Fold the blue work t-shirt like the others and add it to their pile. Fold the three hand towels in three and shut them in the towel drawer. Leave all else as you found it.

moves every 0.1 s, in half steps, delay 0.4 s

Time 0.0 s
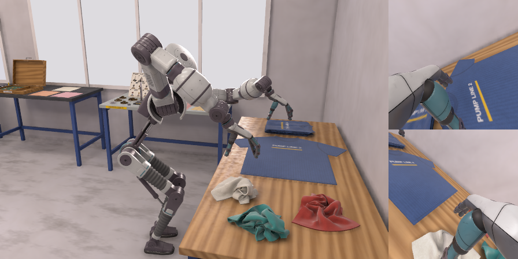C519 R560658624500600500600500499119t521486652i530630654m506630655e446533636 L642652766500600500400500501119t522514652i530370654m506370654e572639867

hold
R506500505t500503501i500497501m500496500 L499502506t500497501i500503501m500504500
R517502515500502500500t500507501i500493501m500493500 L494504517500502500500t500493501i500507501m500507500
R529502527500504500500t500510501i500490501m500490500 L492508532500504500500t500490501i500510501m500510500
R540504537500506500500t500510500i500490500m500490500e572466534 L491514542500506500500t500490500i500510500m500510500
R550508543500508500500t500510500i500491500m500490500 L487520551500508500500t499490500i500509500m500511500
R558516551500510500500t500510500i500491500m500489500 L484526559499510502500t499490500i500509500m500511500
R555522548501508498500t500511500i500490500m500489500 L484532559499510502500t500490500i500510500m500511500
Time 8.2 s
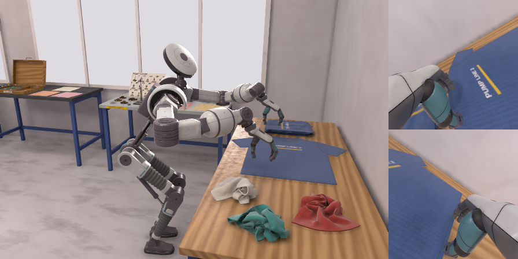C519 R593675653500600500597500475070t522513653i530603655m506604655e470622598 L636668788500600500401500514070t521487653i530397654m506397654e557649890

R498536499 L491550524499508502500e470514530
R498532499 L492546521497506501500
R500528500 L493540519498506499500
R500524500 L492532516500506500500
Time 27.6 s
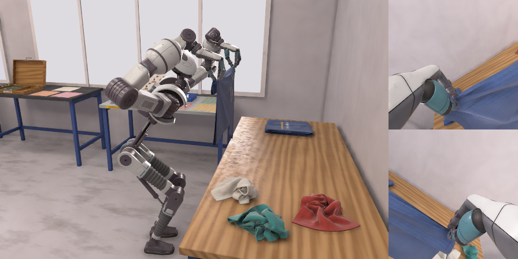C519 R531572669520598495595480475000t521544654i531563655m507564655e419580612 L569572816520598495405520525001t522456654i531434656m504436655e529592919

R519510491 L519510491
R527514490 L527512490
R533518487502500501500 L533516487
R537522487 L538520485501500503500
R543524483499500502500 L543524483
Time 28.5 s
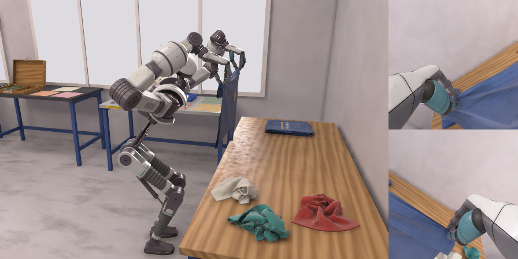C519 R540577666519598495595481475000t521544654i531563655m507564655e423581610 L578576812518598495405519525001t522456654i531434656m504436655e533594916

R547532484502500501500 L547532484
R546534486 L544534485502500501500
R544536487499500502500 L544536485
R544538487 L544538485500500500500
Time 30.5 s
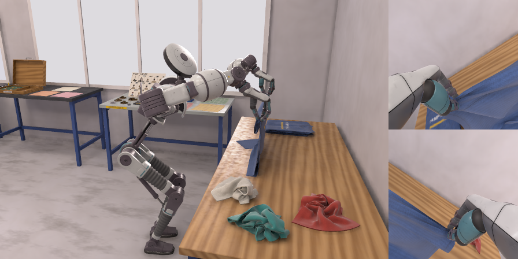C519 R589621649510599498596490475000t521544654i531563655m507564655e458589602 L628621795509600498404509526001t522456654i531434656m504436655e553615901

R540544490 L541546488e516522481
R543544489502500501500 L543544489502500501500e512518484
R541542488501500503500 L542540491502500501500e513514482
R541542488 L540544490501500503500
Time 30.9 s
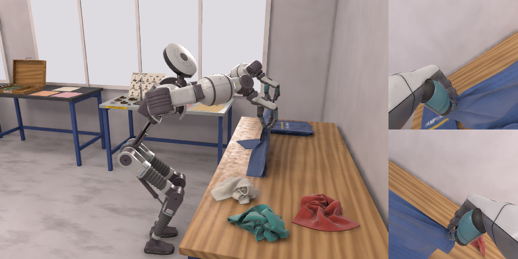C519 R598631647508600498597492475000t521544654i531563655m507564655e464586602 L636631793508600498404508526001t522456654i531434656m504436655e556619897

R541544488501500503500 L542546491501500503500
R544540487501502503500 L543542489501500503500
R543542489501502503500 L541544488501500503500
R540542490501500503500 L541544488501500503500
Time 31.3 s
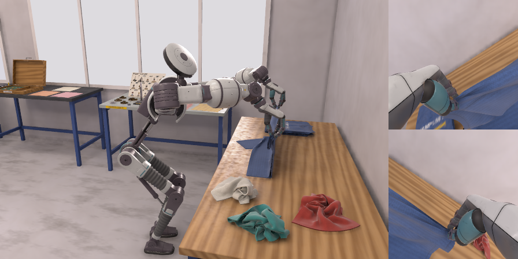C519 R607641645505600499597494475000t521543654i531563655m507564655e472581605 L645641790505600499404505526001t522456654i531434656m504436655e560623892

R541542488 L540544490501500503500
R541542488501500503500 L542544491501500503500e514512475
R541542488501500503500 L543544489501500503500e515510474
R543542489501500503500 L542542491501500503500e516512470
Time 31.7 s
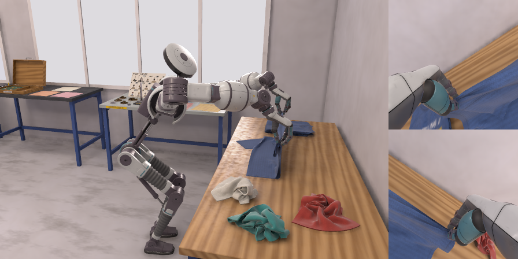C519 R616651642502600499597498475000t521543654i531563655m507564655e483576608 L655651788502600500403502526001t522456654i531434656m504436655e564627886

R543544489501500503500 L541544488501500503500e514516469
R543542489501500503500 L543544489501500503500e515514467
R543542489501500503500 L543544489501500503500
R544542487501500503500 L543542489
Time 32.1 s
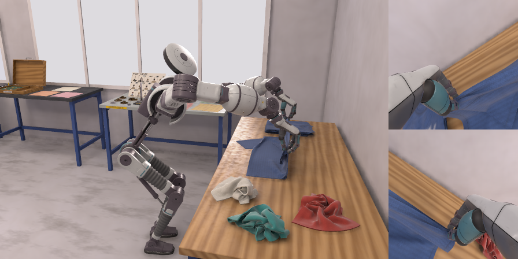C519 R625661640499600500597501475000t521543654i531563655m507564655e494574612 L664660785499600501404499526001t522456654i531434656m504436654e567630880

R544540487501500503500 L543540489501500503500
R543540489501500503500 L543542489501500503500
R544540487501500503500 L543542489501498503500
R544540487501500503500 L543542489501498503500
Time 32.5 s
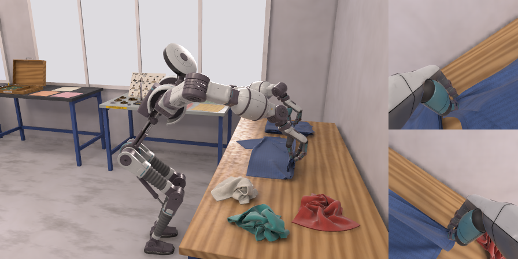C519 R634670637496600501597505475000t521543654i531563655m507564655e506574616 L673670783496600501404496526001t522456654i530434656m504436654e571633871

R545538488501500503500 L544540487501500503500t504460483
R543536489501500503500 L541536488501500503500
R538532489501500503500 L539532492501500503500
R536528490 L536528493502500501500e513496453
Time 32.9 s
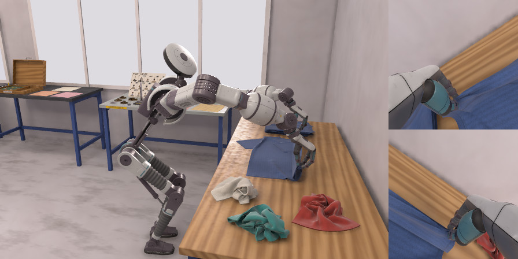C519 R643678635493600502597508475000t521543654i531563655m507564654e515577620 L681678780493600502404492526001t522457654i530434656m504436654e573636864

R533522491499500502500 L533524491502500501500
R528520491501500503500 L528518491502500501500
R525518494 L525518494502500501500
R520516494499500502500 L522514495502500501500
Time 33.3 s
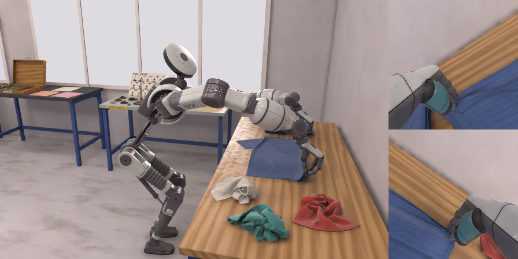C519 R652687633490599503596511475000t521543654i531563655m507564654e528584625 L691687778489599503404489526001t522456654i530434656m504436654e578637849

R518512495499500502500 L518512495
R512508497 L512508497500500500500
R508506497 L509506500
R505502498
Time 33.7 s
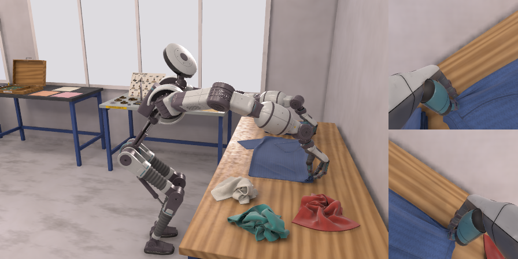C519 R658691631487599504596513475000t521543654i530563655m507564654e534588628 L697691776487599504404487526001t522456654i530434656m504436654e579637839

hold
L500500500
hold
hold
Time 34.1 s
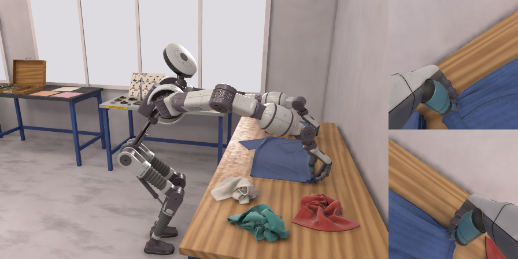C519 R660693631487599504596514475000t521543654i530563655m507564654e536590629 L699692776487599503404486526001t522456654i530434656m504436654e580637835

Ri498475488 Lt504461483i498526488m503512494
Rt503525490i498488494m500499497 Lt502474490i499514494m502503497
Rt501499498i500512501m499514500 Lt500501498i500491499m501486500
Rt500480500i501522500m499521501 Lt500519499i500478500m501479500
Rt500476500i501525500m500525500 Lt499524500i499473499m501475500
Rt500481500i500521499m500517500 Lt499520500m501482500
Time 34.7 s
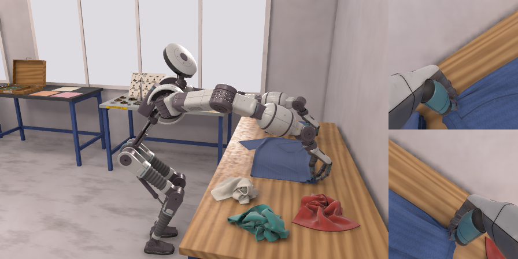C519 R660692631487599504596513475000t521543654i530563655m507564654e536590629 L699692776487599504404487526001t522456654i530434656m504436655e580637835

Rt500494500i500511500m500508500 Lt500507500i500492499m500492500
Ri500504500 Li500499500
Lt500499500
hold
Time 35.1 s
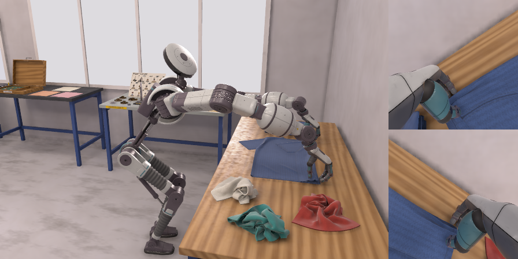C519 R660692631487599503596513475047t521523653i530590655m506592654e536590629 L699692776487599504404487526049t521477653i530408655m506408654e580637835

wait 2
R503488499 L503490499
R505476498499500497500 L505476498499500497500
R507462499498502495500 L505460498498500495500
R502454501498502495500 L502452501499498493500
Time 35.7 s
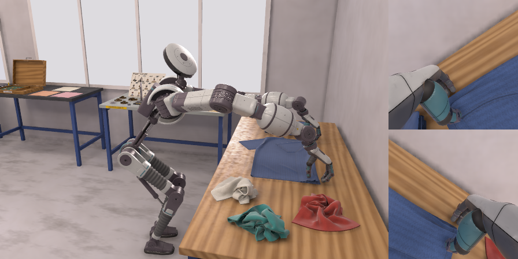C519 R660692631487599503596513475051t521522653i530594655m506594655e536590629 L699692776487599504404487526051t521478653i530407655m506406655e580637835

R493442501499500493500 L495444502499498493500
R480440500499500493500 L482440505497500492500e496480551
R457440502499500493500 L460440510497500492500
R438442506499500493500 L440444514497500492500
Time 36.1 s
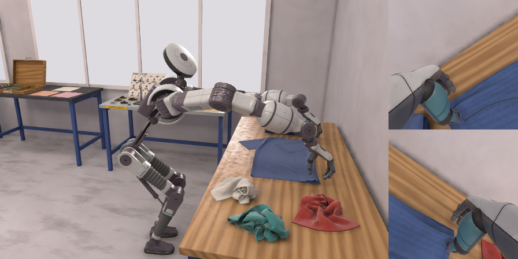C519 R661685631490599503596510474051t521522653i530594655m506594655e534587629 L700685775490599503404490525051t521478653i530407655m506406655e580634837

R428450508497500492500 L428454517498500495500
R427462510498500495500e422470468 L424464515497500496500
R432480512499500497500 L430482513499502497500
R438494515 L433494511e476500560
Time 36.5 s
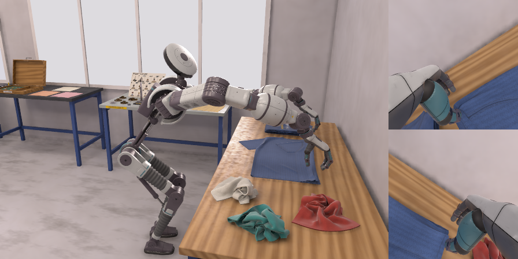C519 R653672631496600501597504474051t521523653i530594655m506594655e522578623 L692672777497600501403497525051t521478653i530407655m506406655e577631853

R440500516 L435498507499500502500e478496552
R440498516 L431498505
R438496515 L428500504
R440498516 L427498501
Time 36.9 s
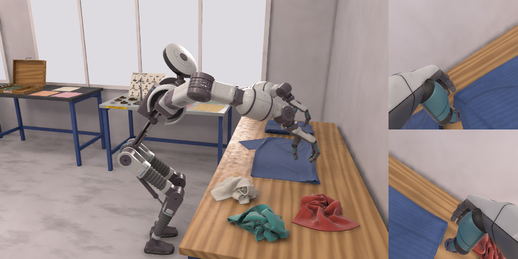C519 R640666633501600500597499474051t521522653i530594655m506594655e509574618 L678667780501600501403501526051t521478653i530407655m506407655e573632866

R437500517 L424498497
R437500517 L423500495e479502536
R444500516 L427502495e481500531
R450500512 L436500494e488496521
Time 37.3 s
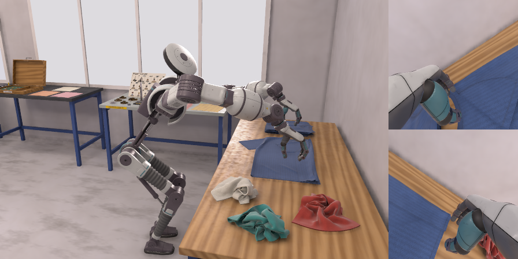C519 R625666637501600500597499474051t521522653i530594655m506594655e494576611 L661666781502600500403501525051t521478653i530407655m506407655e567633880

R460500510 L447502495
R467502509 L456502495
R474500508 L467502495
R482500505 L477500498
